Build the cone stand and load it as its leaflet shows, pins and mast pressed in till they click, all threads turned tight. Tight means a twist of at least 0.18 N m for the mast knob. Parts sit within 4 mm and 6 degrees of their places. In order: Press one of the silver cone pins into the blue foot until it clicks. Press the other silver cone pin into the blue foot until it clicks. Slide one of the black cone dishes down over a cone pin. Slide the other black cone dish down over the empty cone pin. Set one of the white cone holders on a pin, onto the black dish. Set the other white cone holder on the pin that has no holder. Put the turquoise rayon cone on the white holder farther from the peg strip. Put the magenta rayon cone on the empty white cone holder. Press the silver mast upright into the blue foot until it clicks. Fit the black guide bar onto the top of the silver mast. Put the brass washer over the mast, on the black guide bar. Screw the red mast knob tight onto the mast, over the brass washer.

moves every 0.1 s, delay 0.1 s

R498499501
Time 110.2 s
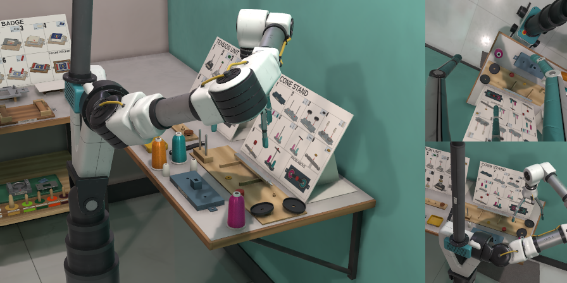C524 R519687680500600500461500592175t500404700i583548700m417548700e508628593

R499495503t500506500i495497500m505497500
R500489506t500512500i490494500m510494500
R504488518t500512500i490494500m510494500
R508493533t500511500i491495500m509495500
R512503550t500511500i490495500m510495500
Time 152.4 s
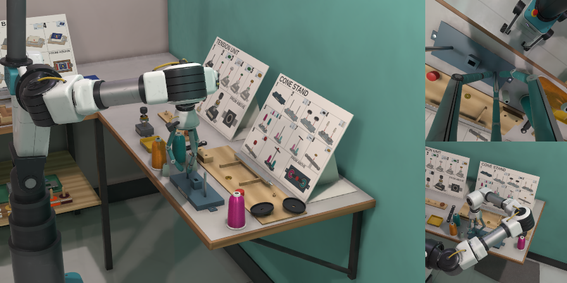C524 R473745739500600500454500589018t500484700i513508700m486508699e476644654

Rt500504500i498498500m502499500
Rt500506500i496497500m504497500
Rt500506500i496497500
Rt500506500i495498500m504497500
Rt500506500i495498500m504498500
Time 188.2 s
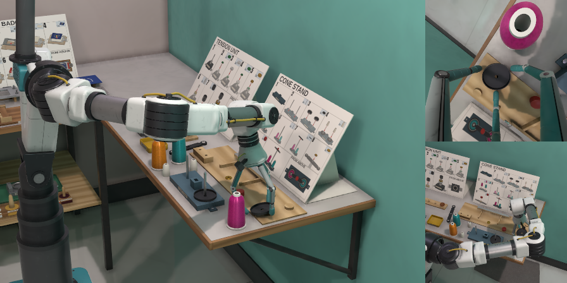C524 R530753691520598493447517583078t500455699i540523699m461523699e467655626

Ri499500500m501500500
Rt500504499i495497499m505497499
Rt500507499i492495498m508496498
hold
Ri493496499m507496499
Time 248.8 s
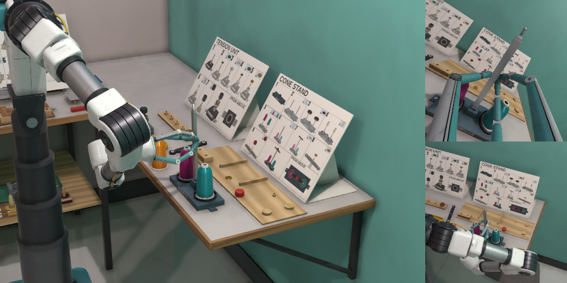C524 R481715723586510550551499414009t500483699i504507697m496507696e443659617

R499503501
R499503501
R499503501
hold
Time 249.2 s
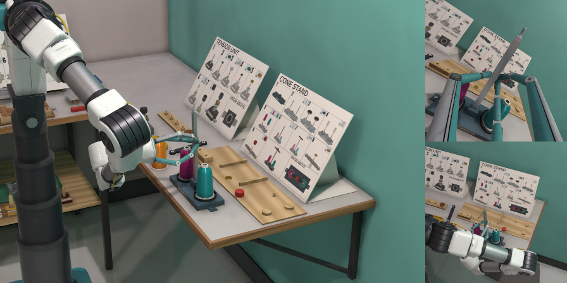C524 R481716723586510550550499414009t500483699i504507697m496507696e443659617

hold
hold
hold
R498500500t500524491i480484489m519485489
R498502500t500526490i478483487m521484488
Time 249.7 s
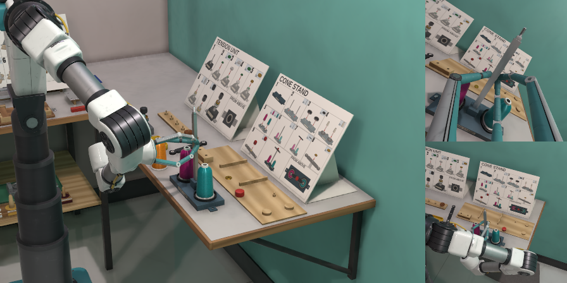C524 R481717723586510550550499414009t500483699i504507697m496507696e443660618

R498504500i478483487m522483488
R499506501
R499506501
R499506501
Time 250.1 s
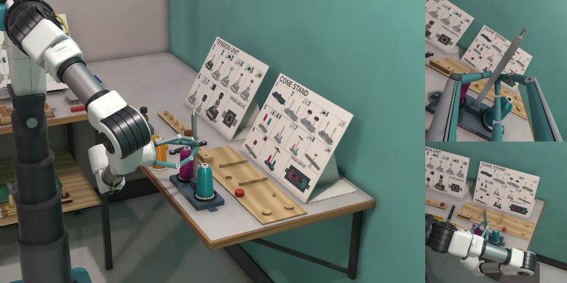C524 R481719723586510550551499414008t500484698i504506696m496506696e443660618

R499506501
R499506501
R498506501
R498506501
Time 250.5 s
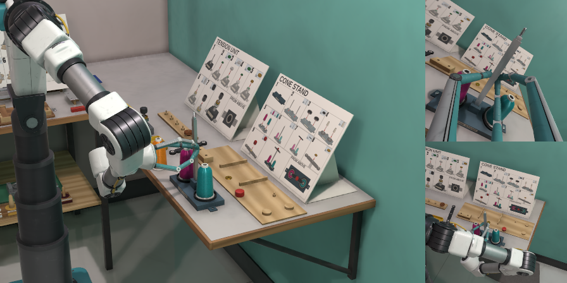C524 R481721723586510550550499414008t500484698i504506696m496506696e443662619

R498507500
R499509500
R499511500
R499512500i476483487m519484489
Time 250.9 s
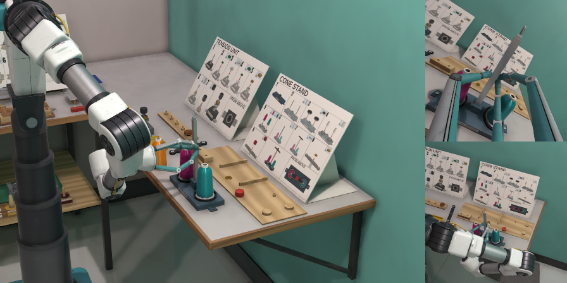C524 R481722723586508550550499414008t500484698i506506697m498506696e443663620

R498511500
hold
Rt500523492i473482486m517482489
R498499501499500501500
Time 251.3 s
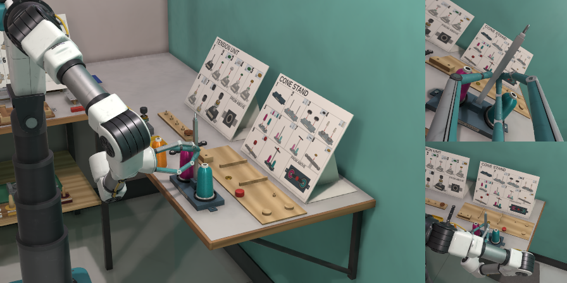C524 R481723723586508550550499413009t500485698i508508697m501508695e443664620

hold
R499499501
Rt500524491i474481486
hold
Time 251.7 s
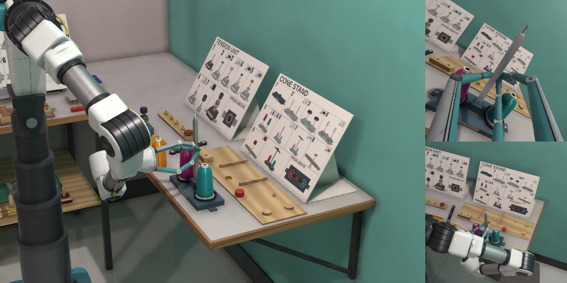C524 R481723722586509550550499413009t500485698i507508697m500508695e443664620

hold
R497499501499499501500t500520493i479484490m513485492
R497497501t500517494i483486492m509487494
R497495501t500515495i485488493m507489495
R497494502t500514496i488489494m505490496
R498492502t500512496i490489495m505490497
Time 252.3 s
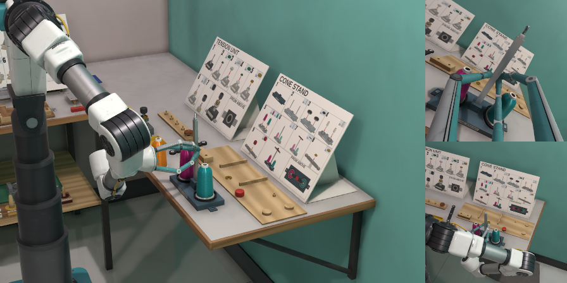C524 R481723722586510550551499414010t500485698i507508697m499508696e443663619

R498491502t500512497i491490496m504491497
R498491502t500511497i493490496
Ri496491497m506492497
Rt500510497i498491498
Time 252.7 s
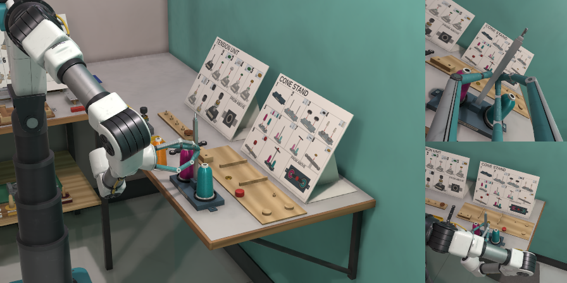C524 R481721722586510550551499414010t500484699i504508697m495508697e443662619

Rm507493497
hold
R498495502i499491498m509492496
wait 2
R498496502t500505499i499496499m505496498
Rt500501500i499500500m500500501
Rt500499500i501500500m499500500
Rt500498500i502500500m499500500
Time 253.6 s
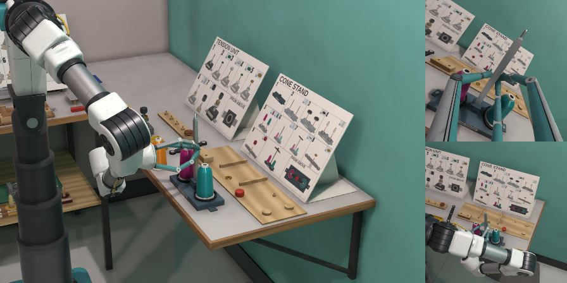C524 R481721722586510550551499414012t500484699i504509697m494509698e443662618

R499497501t500497500i503500500m499500499
Rt500497500i503500500m499500499
Rt500492500i514503501m489503500
Ri519504501m485503501
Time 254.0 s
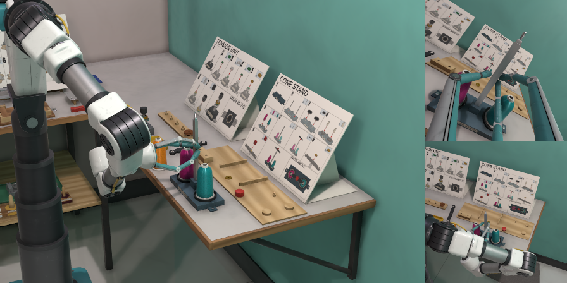C524 R481720723586510550551499414018t500481699i506511697m491511698e443662618

Ri519503501m486503501
Ri506501501m495501501
Ri499499501m500500501
Rm501499501
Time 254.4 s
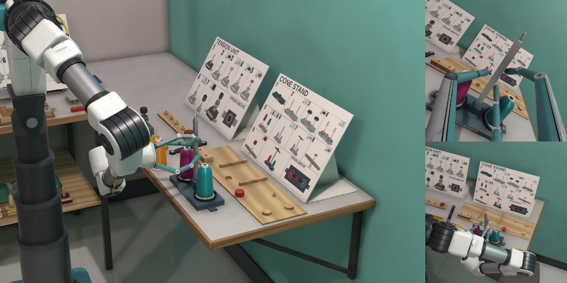C524 R481720723586510551551499414043t500474699i526515699m476514699e443661618

R499500500
hold
hold
R498499500
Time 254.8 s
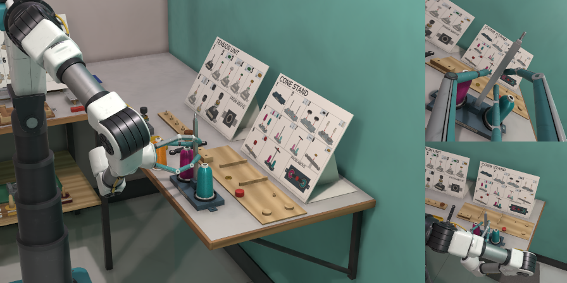C524 R481720723586510550551499414040t500474699i523513699m477513699e443661618

hold
hold
R492495497t500499500
R486491494
R477487495
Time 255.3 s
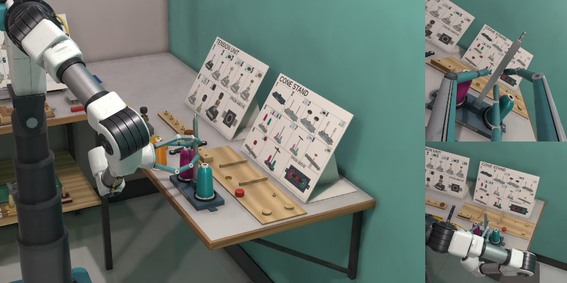C524 R480720722586510551551499414040t500474699i523513699m477513699e443661618

R473485502500502502500
R472485517500508513500
R474485532501515526500e505527526
R476486544501521537500e511538544
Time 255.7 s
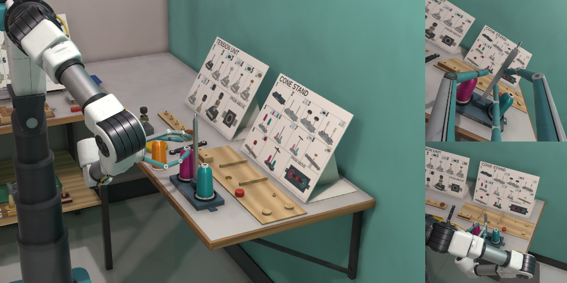C524 R473716722587513548549501413040t500473699i523513699m477513699e441662617

R477489549500523542500e515545562
R479491551499524545500
R482492550499523545500
R486492546499521542500
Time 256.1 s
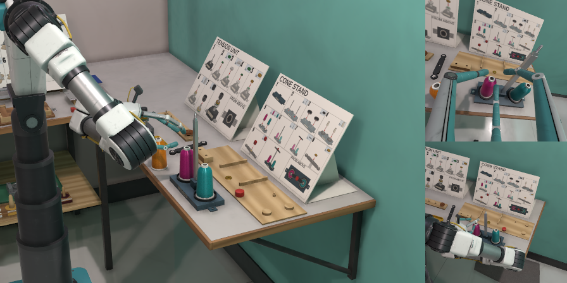C524 R467715735583549527521518404040t500473699i523513699m477513700e445676635

R490493542499518537500e527502568
R494494538500517534500e537481557
R500495540500519535500e543465551
R504496543499521539500e542457545
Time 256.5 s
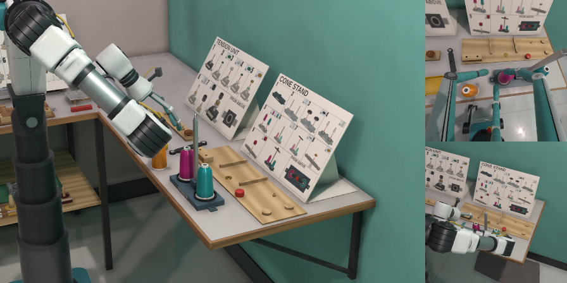C524 R462716750555583510488519403040t500473699i523513699m477513700e452681660

R508497547499523543500e541448538
R510497548500525544500e538442533
R510496549503532535500e531446531
R509497549505540522500e518465534
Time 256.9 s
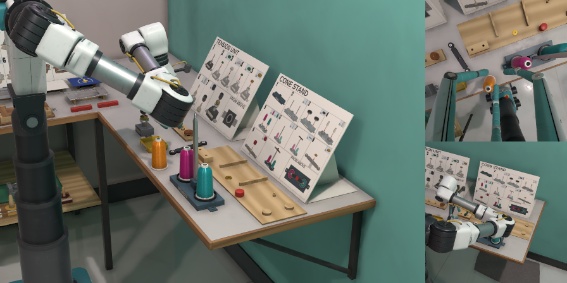C524 R463717762520598500461508408040t500473699i523513699m477513700e466666675

R508499549504547510500e508481536
R508501549502550504500e503487540
R509503549501551501500e499492542
R509505549501552500500e494500543
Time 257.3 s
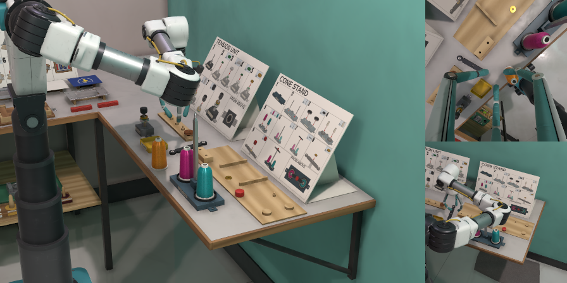C524 R465717779500600499418500443040t500473699i523513700m477513700e470656687

R509510546501552499500
R508516544501552499500
R507525539500552499500
R506532533500552499500
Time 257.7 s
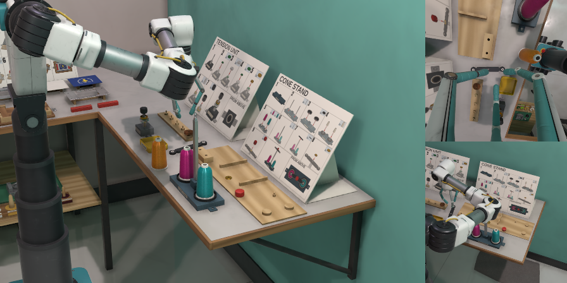C524 R468720792500600500401500490040t500473699i523513700m477513700e467657702

R504539526500552499500
R503543520501552499500
R501546514501551499500
R501547509501548499500
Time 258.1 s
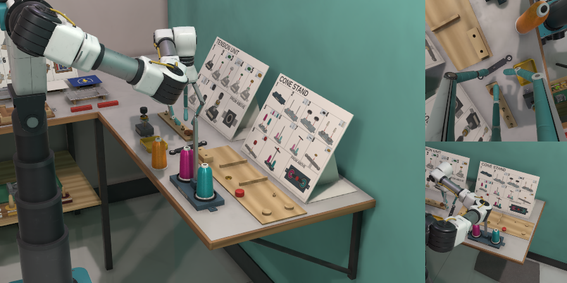C524 R470733803499600499415500552040t500473699i523513700m477513700e460665711

R500542505500535499500
R499534503500520499500
R499521501
R499511501
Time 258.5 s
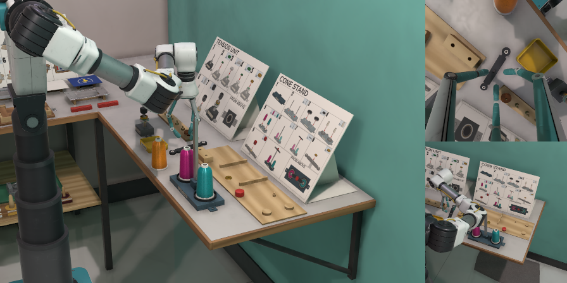C524 R471745804500600499439500579040t500473699i523513700m477513700e454672714

hold
hold
hold
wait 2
R499506500501500500500
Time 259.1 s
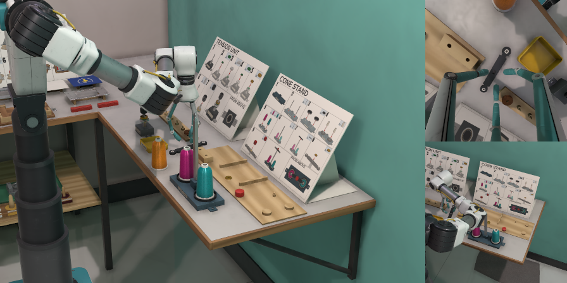C524 R471748804500600500441500580040t500473699i523513700m477513700e453674715

R499514500
R499521500
R498521501
R498515501
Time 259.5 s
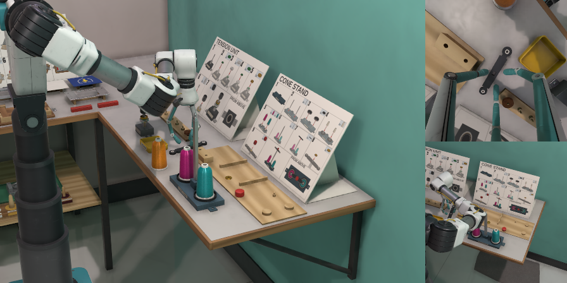C524 R471752804500600500441500580040t500473699i523513700m477513700e452675714

R499508501
hold
hold
Rm499500500
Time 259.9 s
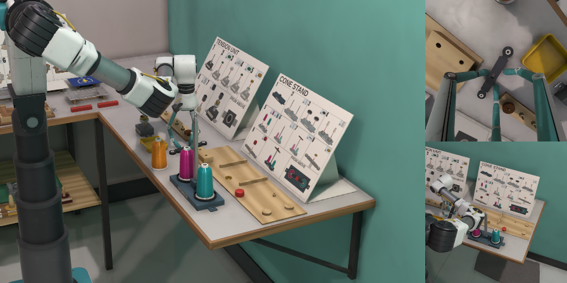C524 R471756805500600500441500580040t500473699i523513699m477513699e451676715

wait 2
Rt500505500i495497500m504498500
Rt500510500i491495500
Rt500504500i496498500m504498500
Rt500499500m504498500
Rm504497500
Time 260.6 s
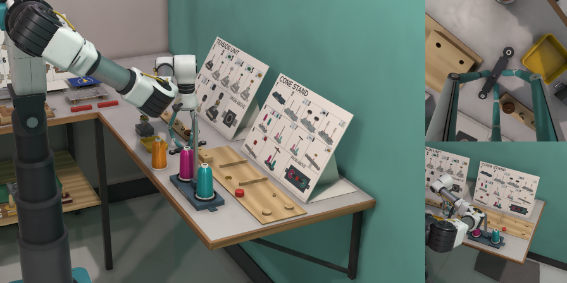C524 R471756805500600501441499580031t500479700i519511700m480512699e451676715

Rm504497500
Rt500504499i495497499m504497499
Rt500506499i493496498m505497498
hold
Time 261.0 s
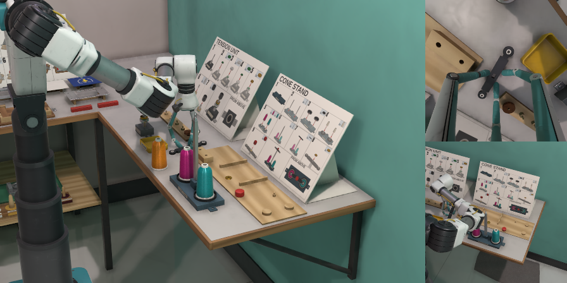C524 R471756805500600501441499580030t500477699i519511699m483510700e451676715

Rt500506499m504496499
Rt500505499i499497500m502496499
Rm501496499
Ri499496500
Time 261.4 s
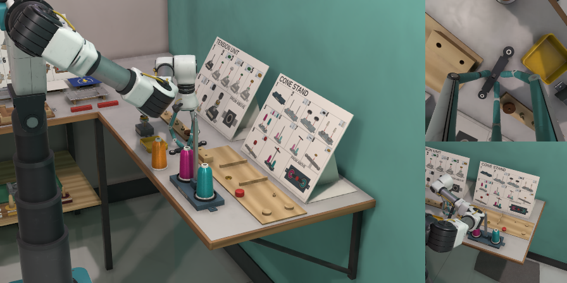C524 R471756805500600500441500580024t500479699i514510698m486510699e451676715

hold
R498498500
R498492500
R499482500500499500500
R500464499500493500500
R500449496500486500500i500496499m500496500
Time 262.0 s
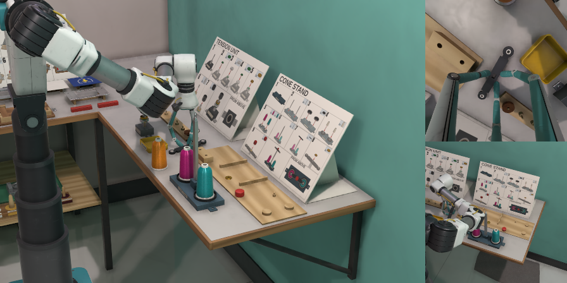C524 R470754805500600501440500580024t500478699i515509699m486510698e451676714

R500435491500479500500
R500429484499476500500
R502426475499474500500
R503428467499473500500e533460469
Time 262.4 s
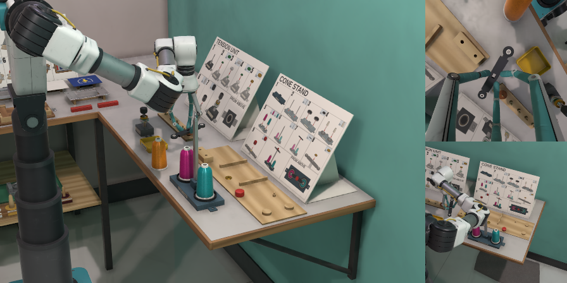C524 R471739803500600501429499570025t500478699i515509699m486509699e457669711

R504433457499472500500e537450458
R504439448499472500500e538442449
R504447441499473500500e532446442
R504453436498473501500e525449437
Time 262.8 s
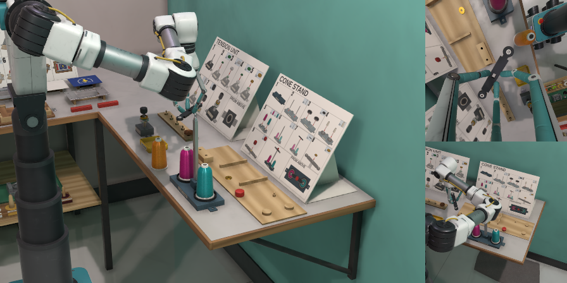C524 R473714790501600501409501542025t500478699i515509699m486509699e469656698

R505457433498473501500e517456435
R505458431498473501500
R505459431499473501500
R505459431499473501500e500460433
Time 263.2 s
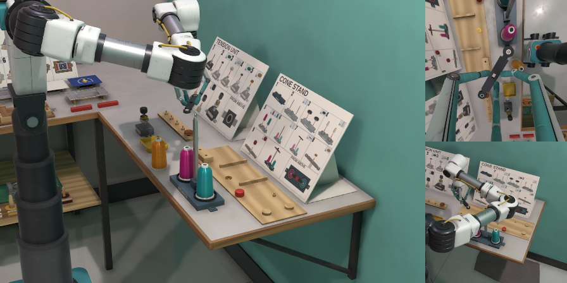C524 R475700769501600500401501514025t500478699i515509699m486509699e476641678

R506459431499473501500e495459432
R506460431499473500500
R505466432499473500500
R505474434499475500500
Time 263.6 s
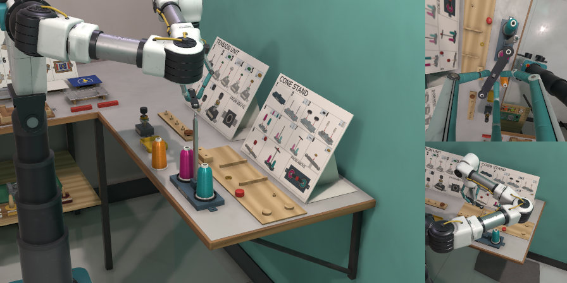C524 R477689749501600500401501487025t500478699i515509699m486509699e475629656

R504490443498478500500
R503504456498482500500
R501516473
R500520487499494501500
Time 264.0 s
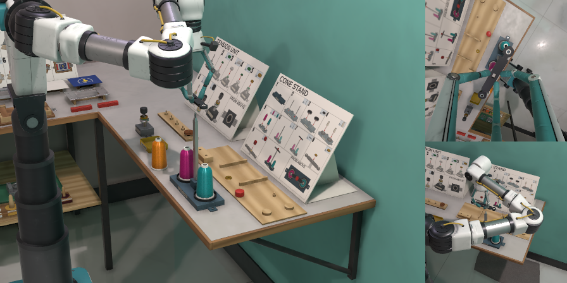C524 R479682728501600500408501461025t500478699i515509699m486509699e469626638

R499516496t500506498i501496500
hold
hold
R498500500500500499500
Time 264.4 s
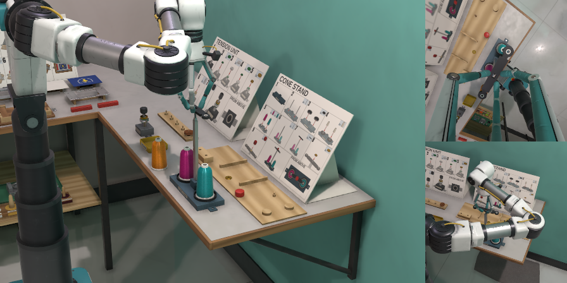C524 R480688723500600499411500454025t500478699i515509699m486509699e467628635

hold
hold
hold
hold
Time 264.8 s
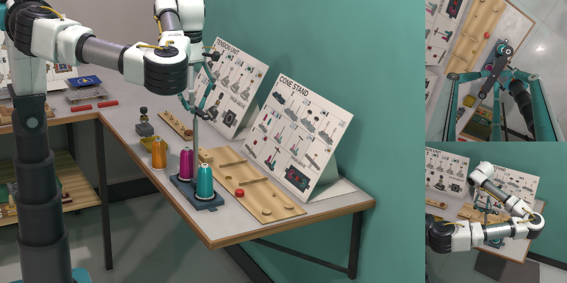C524 R480688723501600499411501454025t500478699i515509699m486509699e467628634

hold
hold
R498498502
hold
hold
R499499501
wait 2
R498500500500501500500
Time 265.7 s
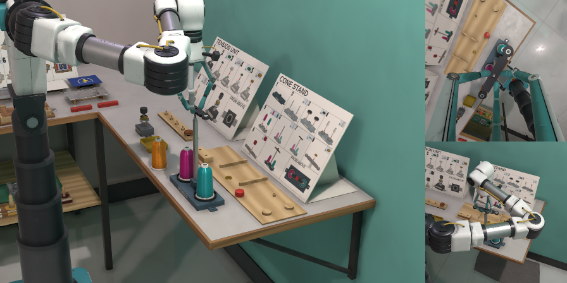C524 R480688723501600499411501454025t500478699i515509699m486509699e467628634

R498502500
R498504499500502499500
R498505500
R498506500
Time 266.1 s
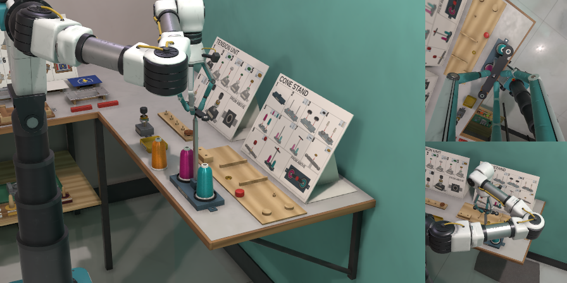C524 R480689723501600499411501455025t500478699i515509699m486509699e467629634

R498506501
R499507500
R499507500
R499507500
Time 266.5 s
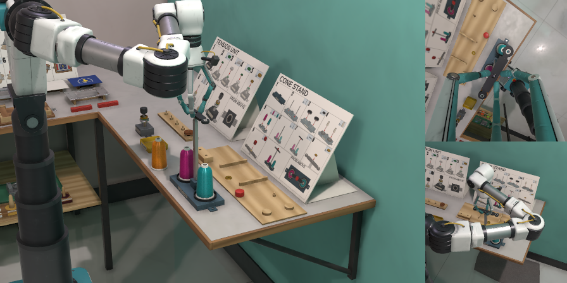C524 R480691723502600499410501456025t500478699i515509699m486509699e466630634

R498506501
R498506501
R498506501
R498505501
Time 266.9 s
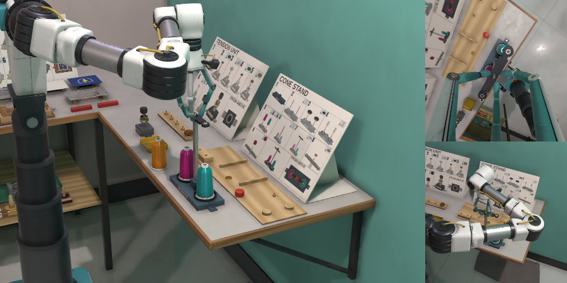C524 R480694723502600499410501456025t500478699i515509699m486509699e466631634

hold
hold
hold
Rt500504499i500497499m500497499
R499498501t500502500i500499500m500499500
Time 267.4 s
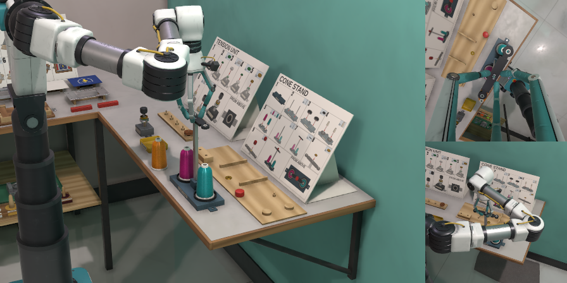C524 R480695723502600499410501455025t500478699i515509699m486509699e466632634

Rt500499500i501500500m499500500
R499497501t500499500i502501500m498501500
Rt500498500
Rt500498500i503501500m497501500
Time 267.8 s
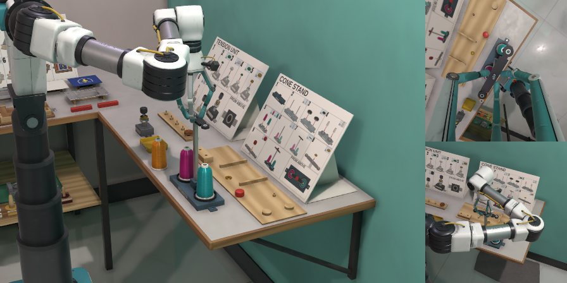C524 R480695723502600499410501455027t500476699i516510699m485510699e466632634

Rt500497500i503502500m497502500
Rt500499499i503501500
Rt500501500i504502500m496502500
Rt500501500m496501500
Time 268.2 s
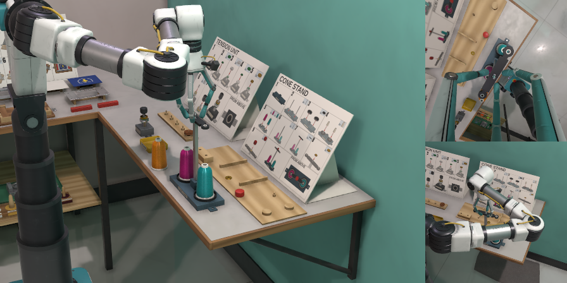C524 R480695723502600499410501456034t500474699i519511699m482512699e466631634

R498494501t500503501i497499501m501498501
R499487501t500504501i497498501
R502479504t500504500i497498500
R509476509t500505498i494497498m505497498e506487509
